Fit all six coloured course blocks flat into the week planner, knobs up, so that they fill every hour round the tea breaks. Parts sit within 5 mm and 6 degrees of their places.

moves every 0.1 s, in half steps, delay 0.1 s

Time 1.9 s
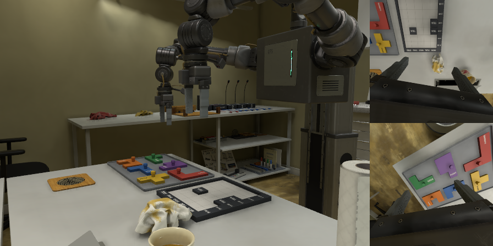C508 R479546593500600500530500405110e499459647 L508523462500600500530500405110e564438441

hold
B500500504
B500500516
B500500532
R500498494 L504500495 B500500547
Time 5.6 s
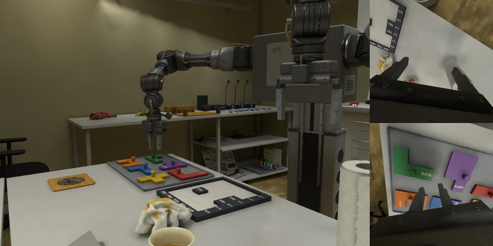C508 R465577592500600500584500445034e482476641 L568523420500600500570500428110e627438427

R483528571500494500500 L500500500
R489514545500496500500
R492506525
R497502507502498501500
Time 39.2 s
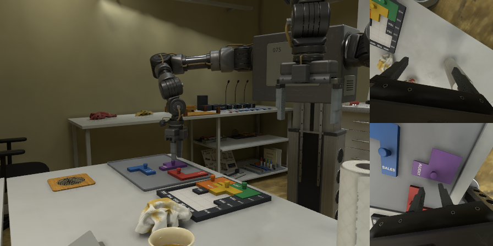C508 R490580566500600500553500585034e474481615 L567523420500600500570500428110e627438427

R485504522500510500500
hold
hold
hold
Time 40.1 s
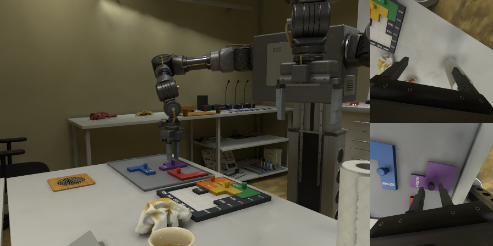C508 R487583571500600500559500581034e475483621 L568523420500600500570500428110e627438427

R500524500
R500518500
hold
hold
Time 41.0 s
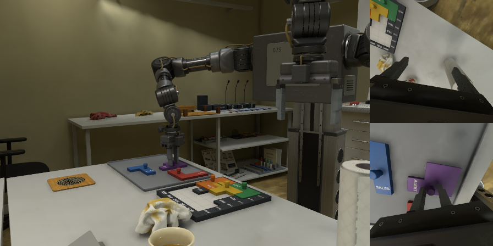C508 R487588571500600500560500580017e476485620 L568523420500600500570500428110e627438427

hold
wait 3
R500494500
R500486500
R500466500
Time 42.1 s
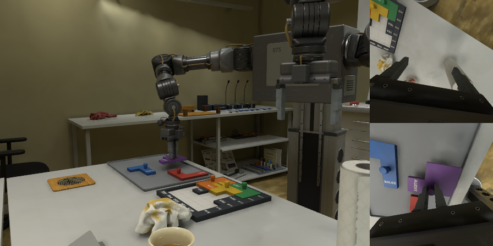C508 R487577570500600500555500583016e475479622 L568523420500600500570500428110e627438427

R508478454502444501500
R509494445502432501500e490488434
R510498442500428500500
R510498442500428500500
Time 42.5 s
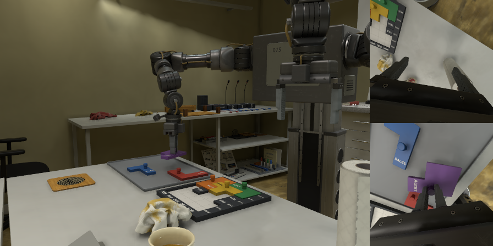C508 R488573560500600500518500598016e474477610 L567523420500600500570500428110e627437427

R510500442500426500500
R510500442500426500500
R511500440498426499500
R510498442500428500500
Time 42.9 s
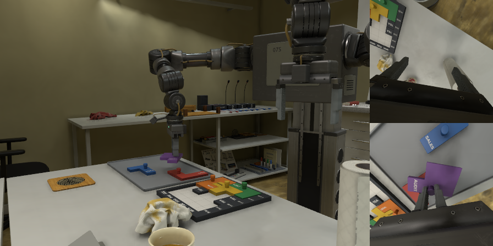C508 R490573548500600500467500594016e473477598 L568523420500600500570500428110e627438427

R510498442500426500500e504490435
R510498442500426500500e506488436
R510500442500426500500e509490439 Le500500500
R510500442500426500500e511494440
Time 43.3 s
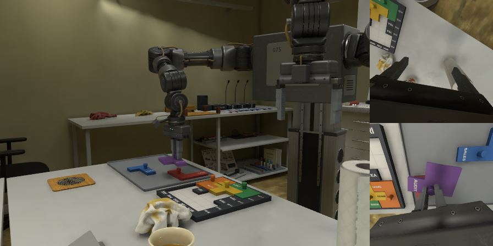C508 R492573536500600500424500565016e475475585 L568523420500600500570500428110e627438427

R508500441500426500500e510492442
R508500441498426499500e516492442
R510500442498426499500
R510502442499426502500
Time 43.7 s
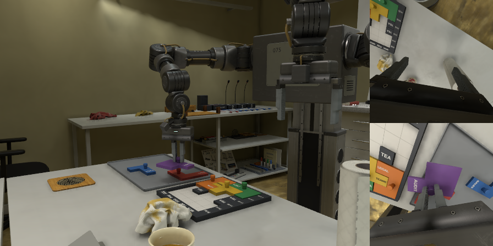C508 R494573524500600500402500519016e478474573 L567523420500600500570500428110e627438427

R510504442499426502500
R511508440500426500500
R510508442500426500500
R510510442500426500500
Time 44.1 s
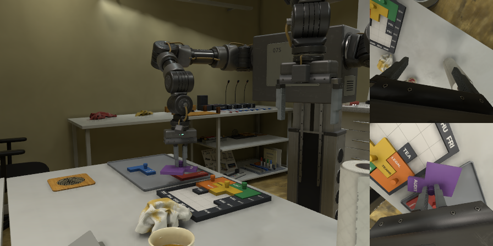C508 R496575512500600500405500468016e482473561 L568523420500600500570500428110e627438427

R509508444500428500500
R509506450500436500500
R506504462499448502500
R504502474497466501500
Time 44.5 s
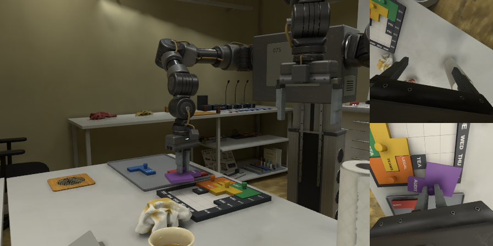C508 R498576502500600501431501428016e488473550 L568523420500600500570500428110e627438427

R501502487498482499500
R500500496
hold
hold
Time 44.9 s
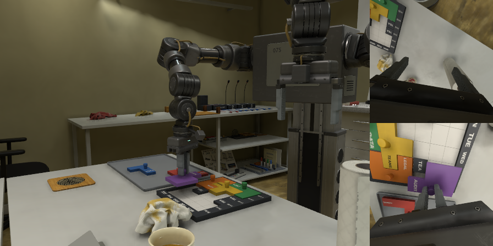C508 R498577499500600500440500420016e489473549 L567523420500600500570500428110e627438427

hold
R500506500
R500514500
R500524500
R500530500
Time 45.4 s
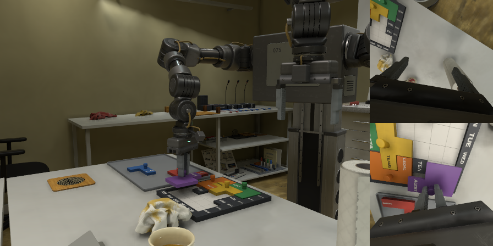C508 R498579499500600500440500420016e489475549 L568523420500600500570500428110e627438427

R500528500
R500524500
R500520500
R500518500
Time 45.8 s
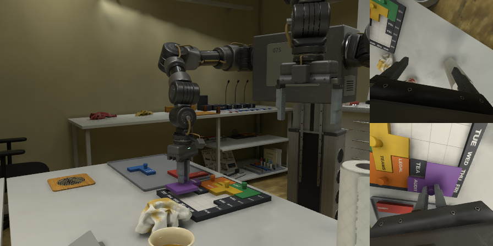C508 R498584499500600500440500420016e490479548 L568523420500600500570500428110e627438427

R500514500
R502510501
R500506500
hold
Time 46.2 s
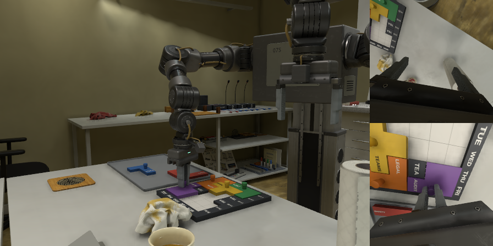C508 R498587499500600500440500420016e490480547 L568523420500600500570500428110e627438427

hold
hold
R499500502500500500518
hold
hold
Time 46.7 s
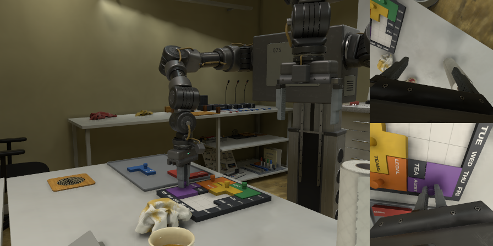C508 R498587499500600500440500420028e490481547 L568523420500600500570500428110e627438427

hold
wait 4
R500494500
R502486501
R501468503
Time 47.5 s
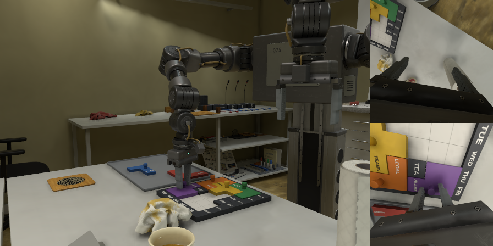C508 R498587499500600500440500420034e490481548 L568523420500600500570500428110e627438427

R500456506500504500500e493460508
R496454520500512500500e486458520
R496462542502522501500e477470536
R494478564500534500500
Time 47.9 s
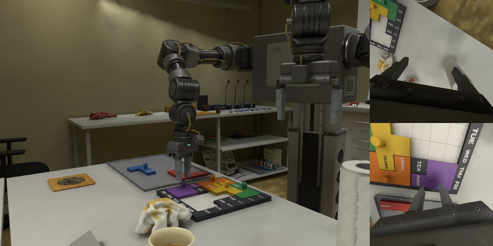C508 R498579501500600500436500424034e487473552 L568523420500600500570500428110e627437427

R491494582500544500500
R487498592500550500500
R488500596501552498500
R489506599501552498500
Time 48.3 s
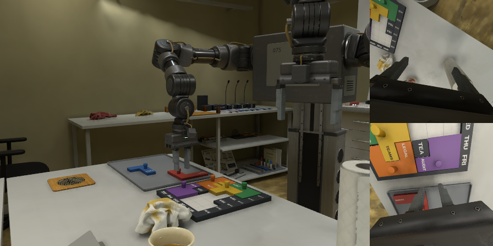C508 R496577515500600500418499443034e481473563 L567523420500600500570500428110e627438427

R489512593500550500500
R491518582502544501500
R493520566500536500500
R496516543500524500500
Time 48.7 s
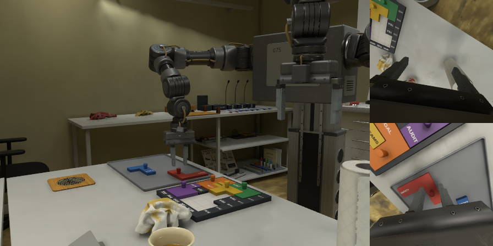C508 R494579536500600500403500477034e475476584 L568523420500600500570500428110e627438427

R497510525500514500500
R499504508
hold
hold
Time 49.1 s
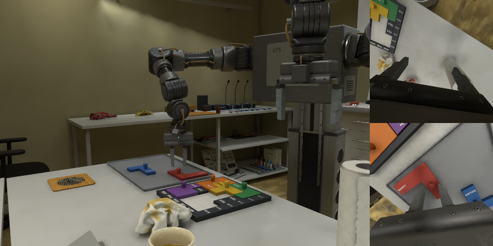C508 R493581540500600500401500486034e474477587 L568523420500600500570500428110e627438427

hold
R500508500
R500516500e502502490
R502524501e503508488
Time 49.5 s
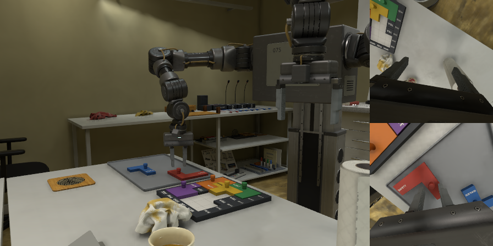C508 R493582540500600500401500486034e474478586 L568523420500600500570500428110e627438427

R500526500e502518494
R500524500e501518496
R500516500500500500500e501512496
R500508500
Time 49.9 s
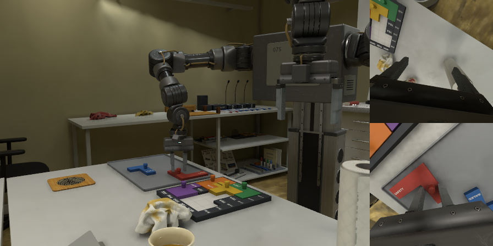C508 R493587540500600500401500486034e475481585 L568523420500600500570500428110e627438427

hold
hold
R500500500500500500466
hold
